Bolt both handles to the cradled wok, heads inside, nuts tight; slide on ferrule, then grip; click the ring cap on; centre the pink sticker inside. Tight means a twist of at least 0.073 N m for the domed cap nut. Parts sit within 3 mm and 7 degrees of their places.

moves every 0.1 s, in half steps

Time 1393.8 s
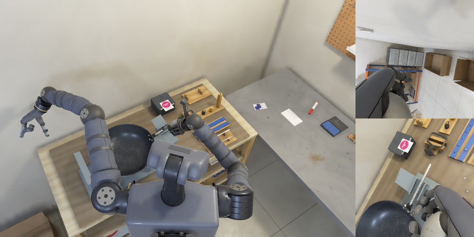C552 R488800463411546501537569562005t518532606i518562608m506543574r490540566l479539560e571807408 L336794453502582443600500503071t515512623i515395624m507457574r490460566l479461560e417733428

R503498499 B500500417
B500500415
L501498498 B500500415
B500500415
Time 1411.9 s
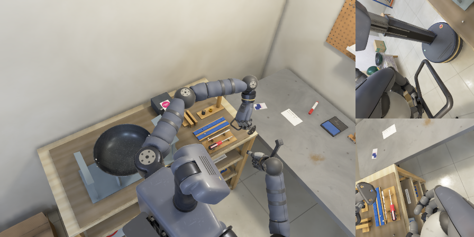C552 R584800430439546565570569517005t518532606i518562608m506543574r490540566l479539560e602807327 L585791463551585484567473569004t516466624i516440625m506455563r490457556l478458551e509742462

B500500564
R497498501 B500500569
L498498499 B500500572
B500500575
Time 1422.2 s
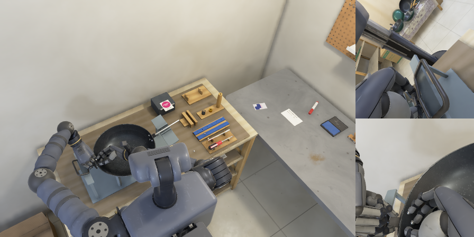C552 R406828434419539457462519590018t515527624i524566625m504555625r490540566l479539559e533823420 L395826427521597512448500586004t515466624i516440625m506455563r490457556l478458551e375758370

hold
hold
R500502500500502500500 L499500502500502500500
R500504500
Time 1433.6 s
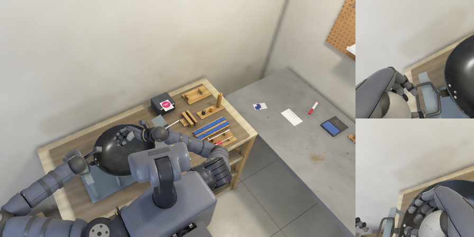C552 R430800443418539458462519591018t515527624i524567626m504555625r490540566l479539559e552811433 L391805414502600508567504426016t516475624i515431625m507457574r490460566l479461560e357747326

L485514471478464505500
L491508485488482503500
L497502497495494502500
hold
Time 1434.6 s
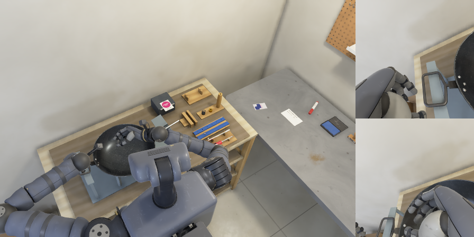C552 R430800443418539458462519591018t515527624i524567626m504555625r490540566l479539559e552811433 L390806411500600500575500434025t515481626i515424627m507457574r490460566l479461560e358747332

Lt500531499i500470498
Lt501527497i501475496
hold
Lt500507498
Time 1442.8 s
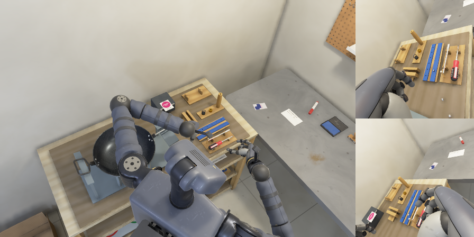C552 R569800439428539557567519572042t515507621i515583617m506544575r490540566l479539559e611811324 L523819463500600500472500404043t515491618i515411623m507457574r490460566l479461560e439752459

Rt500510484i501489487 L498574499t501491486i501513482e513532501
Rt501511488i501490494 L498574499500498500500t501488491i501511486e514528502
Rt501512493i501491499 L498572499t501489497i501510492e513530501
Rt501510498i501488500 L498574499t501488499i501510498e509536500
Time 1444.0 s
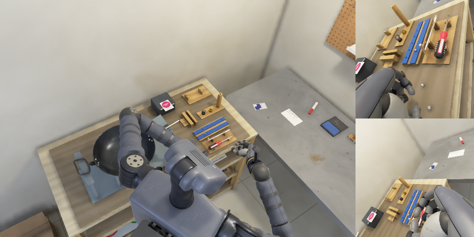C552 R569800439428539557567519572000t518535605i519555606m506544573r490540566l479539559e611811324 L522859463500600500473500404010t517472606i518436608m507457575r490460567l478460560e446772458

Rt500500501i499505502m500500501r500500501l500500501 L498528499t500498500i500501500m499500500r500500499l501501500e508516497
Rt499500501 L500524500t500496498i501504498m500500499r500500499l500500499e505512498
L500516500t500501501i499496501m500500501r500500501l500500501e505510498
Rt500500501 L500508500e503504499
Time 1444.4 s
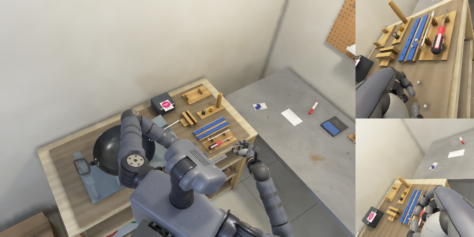C552 R569800439428539557567519572001t517535606i519559607m506544574r490540566l479539560e611811324 L522863463500600500473500404006t517468605i518438607m506457574r490460566l479461560e447774457

hold
Li500499501
Lt500501500
hold
L498508499
L498520499
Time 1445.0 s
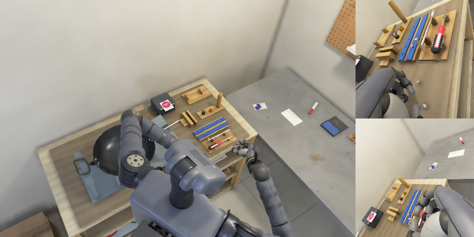C552 R569800439428539557567519572001t518536606i519559607m506544574r490540566l479539560e611811324 L522864463500600500473500404009t518470606i518436608m506457574r490460566l479461560e447775457

L497530497501498498500
L497534497
L499530497
L500520500
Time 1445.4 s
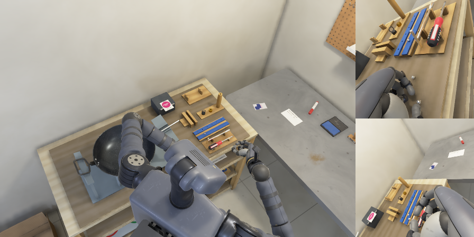C552 R569800439428539557567519572001t518536606i519559607m506544574r490540566l479539560e611811324 L521871462501600500473500404009t518470606i518436608m506457574r490460566l479461560e449779456

L500512500
L500508500
hold
hold
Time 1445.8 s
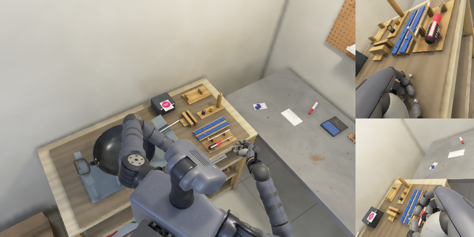C552 R569800439428539557567519572001t518536606i519559607m506544574r490540566l479539560e611811324 L521873462501600500473500404009t518470606i518436608m506457574r490460566l479461560e449780456

hold
L500500500
L500502500
hold
L500502500
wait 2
Lt500496500i500504500
Lt500495500i500505500
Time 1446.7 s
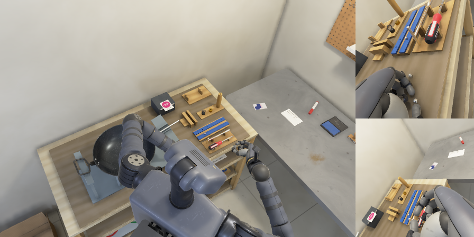C552 R569800439428539557567519572001t518536606i519559607m506544574r490540566l479539560e611811324 L521873462501600500473500404008t518470606i518436608m506457574r490460566l479461560e449780456

hold
Li501505500
Li501505500
Lt500499500
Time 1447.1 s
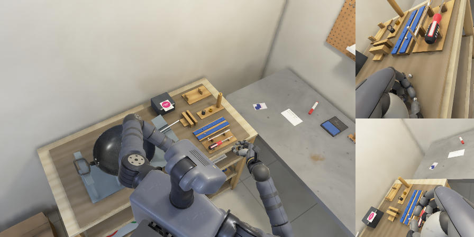C552 R569800439428539557567519572001t518536606i519559607m506544574r490540566l479539560e611811324 L521873462501600500474500404001t518465606i519442608m506457574r490460566l479461560e449780456

Lt500498500i500505500
Lt500497500i500505500
Lt500501500i500501500
Lt500499498i500502498m500500498r500500498l500500498
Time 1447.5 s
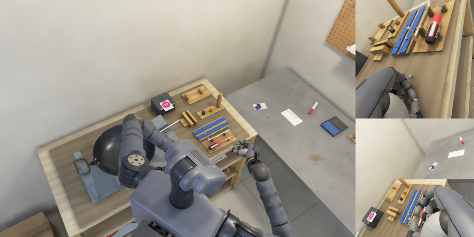C552 R569800439428539557567519572001t518536606i519559607m506544574r490540566l479539560e611811324 L521873462501600500474501404000t517464607i519445608m506457574r490460566l479461560e449780456

Lm500500497r500500497
Lt501497499i501503499m500500497r500500497l501500497
Lm500500497r500500497
Lm500500497r500500497l500500498
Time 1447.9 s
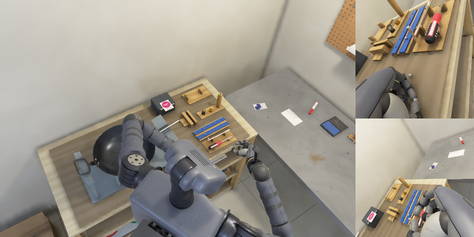C552 R569800439428539557567519572001t518536606i519559607m506544574r490540566l479539560e611811324 L521873462501600500474500404000t518464606i519445607m507457571r490460563l479461557e449780456

Li500502499m500500497l500500498
Lr500499498l500499498
L500498500t500498499
L500496500e505492504
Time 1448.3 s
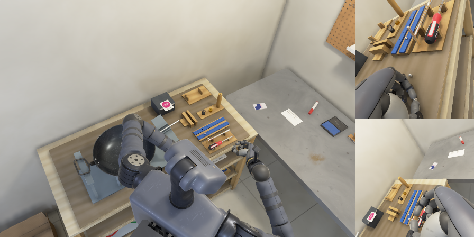C552 R569800439428539557567519572001t518536606i519559607m506544574r490540566l479539560e611811324 L521873462501600500473500404000t518464606i519445607m507457568r490459560l479460555e449780456

L500492500
L500492500
hold
L500498500
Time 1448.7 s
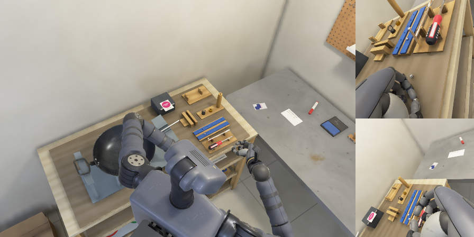C552 R569800439428539557567519572001t518536606i519559607m506544574r490540566l479539560e611811324 L521872462501600500473500404000t518464606i519445607m507457568r490459560l479460555e449779456

hold
hold
L500486500
L500468500
L502444501
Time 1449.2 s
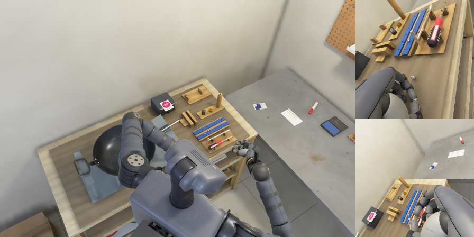C552 R569800439428539557567519572001t518536606i519559607m506544574r490540566l479539560e611811324 L521868462501600500474500404000t518464606i519445607m507457568r490459560l479460555e448777457

L503422497e485460509
L505406498e484448510
L507396499e485446509
L507394499e486446507
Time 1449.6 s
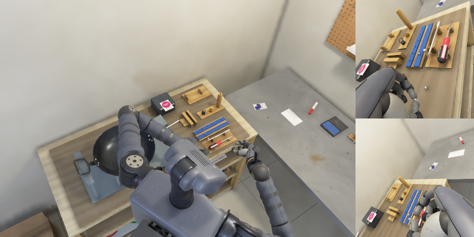C552 R569800439428539557567519572001t518536606i519559607m506544574r490540566l479539560e611811324 L522849462501600501474501404000t518464606i519445607m507457568r490459560l479460555e444767459

L508394497
L508394497
L508394497
L508394497e495446502
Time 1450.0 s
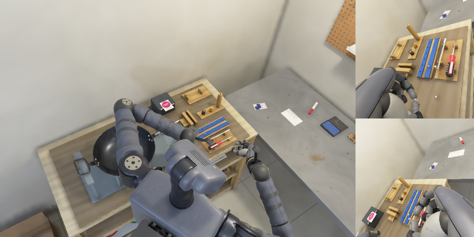C552 R569800439428539557567519572001t518536606i519559607m506544574r490540566l479539560e611811324 L524826462501600500474501404000t518464606i519445607m507457568r490459560l479460555e441757459

L508396497e498444499
L507416499
L503442499
L502470501
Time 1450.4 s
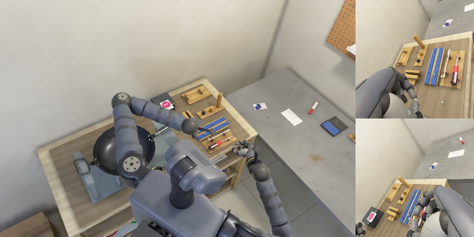C552 R569800439428539557567519572001t518536606i519559607m506544574r490540566l479539560e610810324 L525807461501600500473500404000t518464606i519445607m507457568r490459560l479460555e441748459

L502490501
hold
L500500500
hold
B500500504
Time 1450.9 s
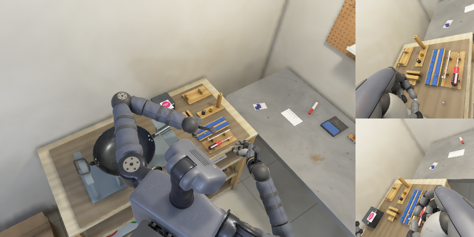C552 R569800439428539557567519572001t518536606i519559607m506544574r490540566l479539560e610810324 L525806461501600500473500404000t518464606i519445607m507457568r490459560l479460555e441747459

B500500512
B500500522
R497500501 L497500501 B500500531
B500500539
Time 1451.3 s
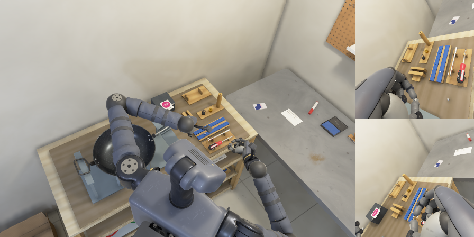C552 R563800443424539553563519575001t518536606i519559607m506544574r490540566l479539560e611810330 L518806462500600500479500402000t518464606i519445607m507457568r490459560l479460555e433747456

R497500501 B500500546
R497500501 L498500499 B500500553
L498500499 B500500559
B500500565
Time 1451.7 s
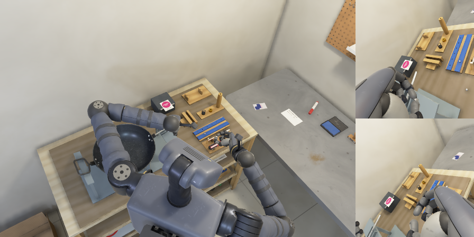C552 R545800452417539540550519584001t518536606i519559607m506544574r490540566l479539560e610811348 L497806464500600500495500400000t518464606i519445607m507457568r490459560l479460555e415747444

B500500570
L498500499 B500500575
R498498499 B500500578
L498500499 B500500580
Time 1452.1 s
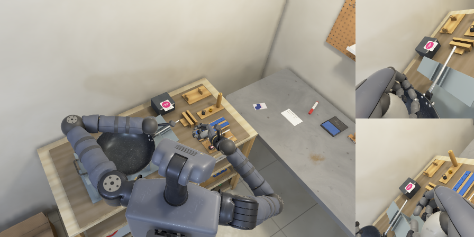C552 R517800460410539521530519593001t518536606i519559607m506544574r490540566l479539560e603811373 L468806461500600500517500401000t518464606i519445607m507457568r490459560l479460555e392747423

B500500582
B500500582
B500500582
B500500580
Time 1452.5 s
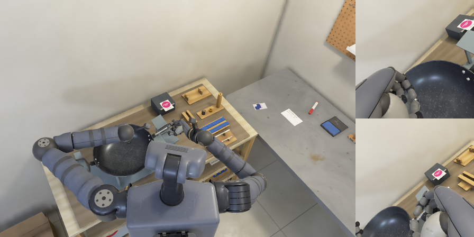C552 R485800461408539498506519598001t518536606i519559607m506544574r490540566l479539560e590811398 L437806450500600500541500409000t518464606i519445607m507457568r490459560l479460555e373747394

B500500578
B500500574
B500500570
B500500564
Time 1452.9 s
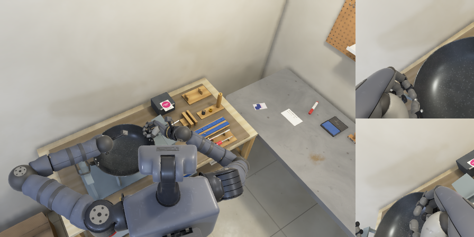C552 R456800455411539477484519597001t518536606i519559607m506544574r490540566l479539560e573811418 L412806433500600501560500420000t518464606i519445607m507457568r490459560l479460555e362747365

B500500559
B500500552
R502500501 B500500545
L502498501 B500500537
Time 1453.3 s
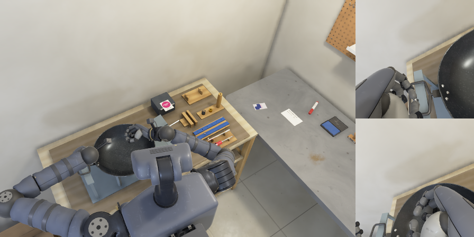C552 R437800447416539463468519593001t518536606i519559607m506544574r490540566l479539560e558811429 L397806418500600501572500431000t518464606i519445607m507457568r490459560l479460555e359747343

R504500502 B500500529
L504500502 B500500520
B500500511
R502500501 L501500503
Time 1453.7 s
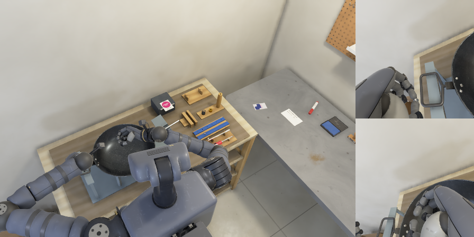C552 R430800443418539458462519591001t518536606i519559607m506544574r490540566l479539560e552811433 L392806412500600501577500436000t518464606i519445607m507457568r490459560l479460555e358747334

hold
R502500501
hold
hold
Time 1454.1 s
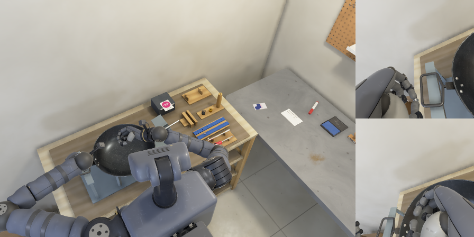C552 R430800443418539458462519591001t518536606i519559607m506544574r490540566l479539560e552810433 L392806412500600501577500436000t518464606i519445607m507457568r490459560l479460555e358747334

R492510499497504497500t500502500i500498501 L488504497513496495500
R482522496493508492500t500504500i500496501 L472508494530490492500
R470534493489510486500t500504500i500495500 L455512484545486487500
R462542492488514483500t500504500i501494500 L441516476558486482500
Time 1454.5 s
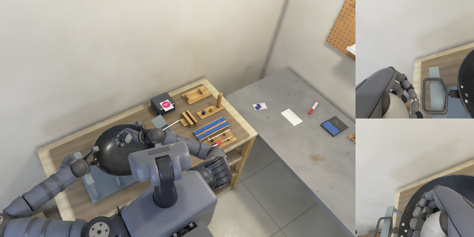C552 R427804443419541460468526591000t518539606i519556608m506544574r490540566l479539560e547813431 L386808412505598520581508442000t518464606i519445607m507457568r490459560l479460555e357752322

R458548492486516483500t500503500i501495499 L439522466563492476500
R459550493484516482500t500503500 L444530459561500472500
R463546494486516483500t500502498i500497498l500500499 L460556458543514462500
R465544495486516483500t500502498i500497498m500500497r500500497l500500498 L473582462527526455500
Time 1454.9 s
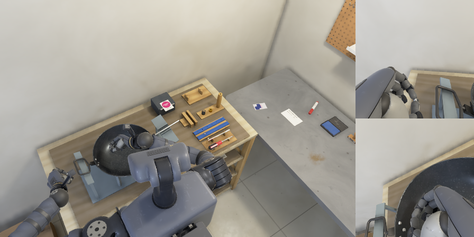C552 R418815441420548464483539590000t518541607i519552608m506543574r490540566l479539560e534817428 L376815405525578557583513446000t518464606i519445607m507457568r490459560l479460555e362757291

R464544497486514483500l500500497 L482600472510532448500
R460546495488514483500m500500497r500500497e447500491 L487608485500536441500
R464538493491510487500m500500497r500501498l501501498 L479590512503534440500e475514579
R471526491494506493500r500501498l501501498 L468562538507530442500
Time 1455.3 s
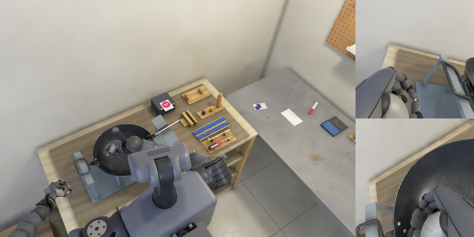C552 R410824439422554467497549587000t517540606i519552608m506544570r490540563l479539557e523817426 L373835402567556550567484428000t518464606i519445607m507457568r490459560l479460555e360759296

R478522490m500500498r500501498 L482540555510526449500
R480518486l500500499 L503518567515518456500
R484514486 L532514560518510464500
R487510490 L554514551518504471500
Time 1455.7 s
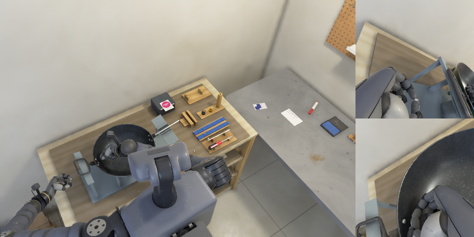C552 R405829437423554467498550587000t517540606i519552608m506544568r490541561l479540555e519818423 L374840415588524542547473416000t518464606i519445607m507457568r490459560l479460555e359770318

R492504494 L565512540517500472500
L564506538518498471500
L559502535519498471500
L552498535522498475500
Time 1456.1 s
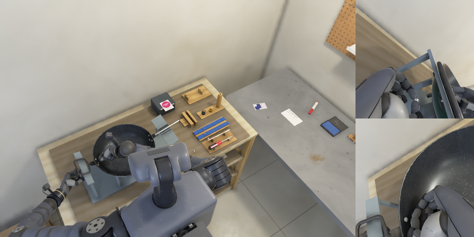C552 R404829436423554467498549587000t517540606i519552608m506544568r490541561l479540555e518818422 L388841423590499543542475413000t518464606i519445607m507457568r490459560l479460555e363782325

L537494530526496481500
L522490525529492489500
Rt500501499 L512486521533490495500
L511484520535490496500
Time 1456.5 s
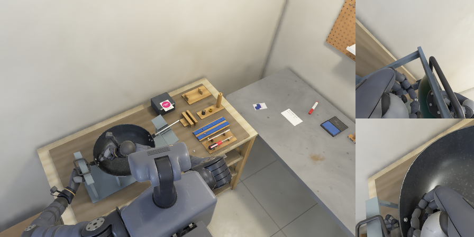C552 R404829436423554467498549587000t517540606i519552608m506544568r490541561l479540555e518818423 L393838429587481545544490411000t518464606i519445607m507457568r490459560l479460555e369793330

L508484521535488496500
L508486521535488496500
L509488519528490497500
L507490514521492496500
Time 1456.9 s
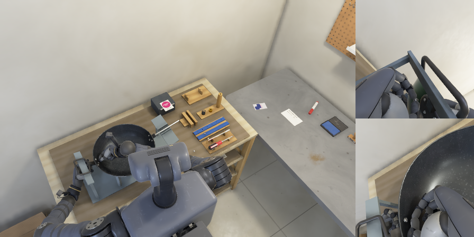C552 R404829436423554467498549587000t517540606i519551608m506544568r490541561l479540555e518818423 L395834434583468545551510415000t518464606i519445607m507457568r490459560l479460555e376802335

L503494508514496498500
hold
Ri500499499
hold
hold
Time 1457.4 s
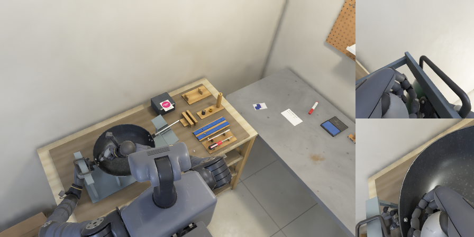C552 R404829436423554467498549587000t517540606i519552608m506544568r490541561l479540555e518818423 L395833435582464545552515416000t518464606i519445607m507457568r490459560l479460555e378804337

R496502498 L504496502
R490504498 L510490502497500501500
R486504498 L510488502
R486504498 L507492503
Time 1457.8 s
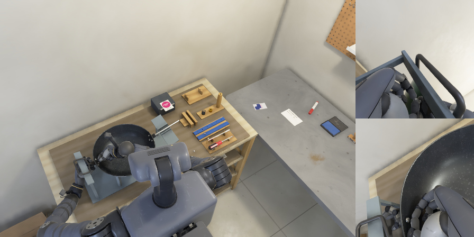C552 R402830436423554467498549587000t517540606i519552608m506544568r490541561l479540555e516818422 L397832435582465545552514416000t518464606i519445607m507457568r490459560l479460555e377803336

R488504497
R492504499 L505498502
R494502499 L504498502e498496505
R495502498 L504498502
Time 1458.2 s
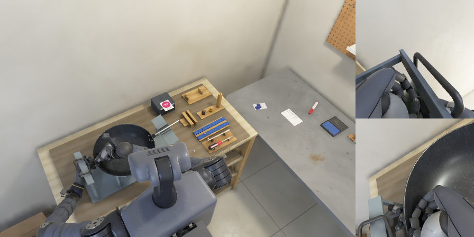C552 R400831436423554467498549587000t517540606i519552608m506544568r490541561l479540555e514818421 L398832436582465545552514416000t518464606i519445607m507457568r490459560l479460555e377803336

hold
Rt501503499i501497499 L503500499
Rt502511494i503490494 L503498499
Rt503519487i504482487m500500499r500501499l500500499
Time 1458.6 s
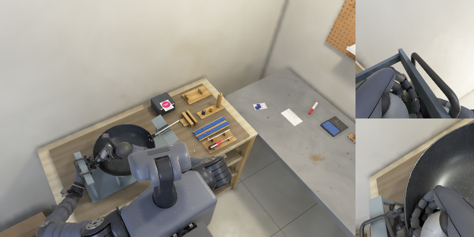C552 R400831436423554467498549587000t518540606i519551607m506544568r490541561l479540555e514818421 L398831436582465545552514416000t518464606i519445607m507457568r490459560l479460555e377802337

Rt504522485i505481485m500500497r500501497l500501498
L502502501
Rm500500497r499501497l500501498 L501500503
Rm500501498l500501498
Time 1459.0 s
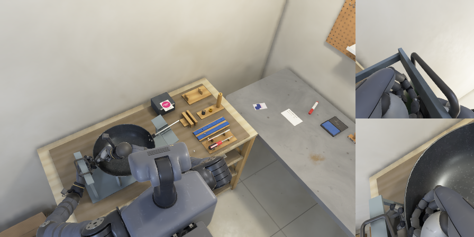C552 R400831436423554467498549587000t518541606i519551607m506544565r490542558l478541553e514818421 L398831436582465545552514416000t518464606i519445607m507457568r490459560l479460555e377802337

R498502499i505481485m500501498r500501498 L500498500
Rm500501498
Rt504521484r500501499l500500499 L501498498
Rt503516488i504485489m500501497r500501498l500501498
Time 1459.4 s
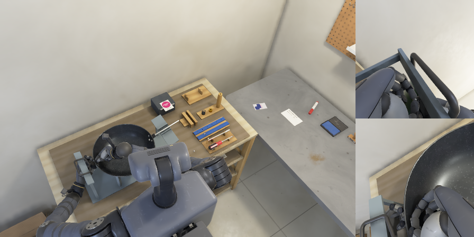C552 R400831436423554467498549587000t518541606i519551607m506545563r490543556l478542551e514818421 L398831436582465545552514416000t517464606i519445607m507457568r490459560l479460555e377802337

Rt502512491i503489492 L503500499
Rt501507495i501494496m500501497r500501498l500501498 L504500502
Rt500502498i501499499m500501498r499501498l500501498
Rt500500499i501501500m500500501r499500500l500499500 L501498503
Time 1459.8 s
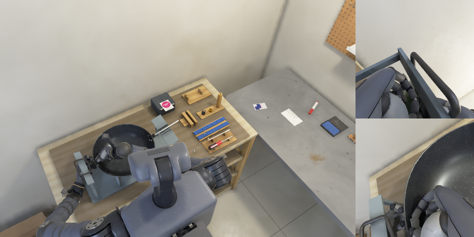C552 R400831435423554467498549587000t518541606i519551607m507546559r490544554l477543549e514818421 L399831436582465545552514416000t517464605i519445607m507457568r490459560l479460555e377802337

Rm500499504r500499503l501498503
Rt500501499i500499499m500498506r500498505l501498504 L502496501
Rt502510494i502490494m500498506l501498504
Rt503518488i503483488m500499503l501499502
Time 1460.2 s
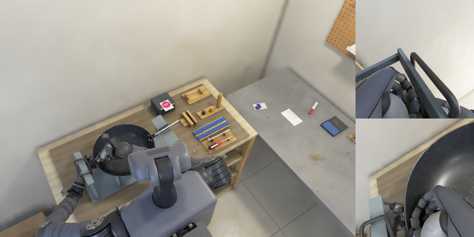C552 R400831435423554467498549587000t517540605i519551606m507544565r490542558l478541552e514818421 L399831436582465545552514416000t517464605i519445607m507457568r490459560l479460555e377802336

Rt504521486i505482486m500500499r500500499l501500500
Rr500501498l500501499
Ri505482486m500501498l500501498
Rt504521485m500501498r500501498
Ri505481486
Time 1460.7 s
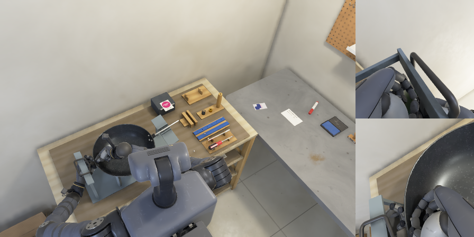C552 R400831435423554467498549587000t517541605i519551606m507545564r490543557l478541551e514818421 L399831436582465545552514416000t517464605i519445607m507457568r490459560l479460555e377802337

R504498502
R508498501t504520485i505482486
R513496501t503516488i504486489m500501497r500501498l500501498
R515494500t502512492i503490493 L503500499
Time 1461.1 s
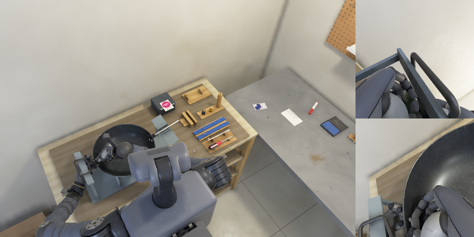C552 R401831436423554467498549587000t517541606i519550607m507545562r490543556l478542550e515818421 L399831436582465545552514416000t517464605i519445607m507457568r490459560l479460555e377802337

R514494502t501507495i501494496r500501498
R514496502t501502498i501499499m500501498r500501498l500501498
R510496502t500499499i500501500m500500501r499500500l500500501
Rm500498504r500499503l501499503
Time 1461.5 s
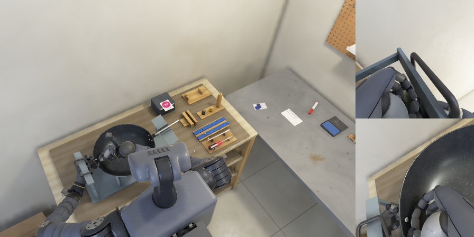C552 R404830436423554467498549587000t517540605i520551607m507546559r490544554l477543548e517819422 L399831436582465545552515416000t517464605i519445607m507457568r490459560l479460555e377802336

Rm500498506r500498504l501498504
Rt501502499i501499499m500498506r500498504l501498504
Rt502510494i503491494r500499503l501499503
Rt503518488i504484488m500500501r500500501l501500501
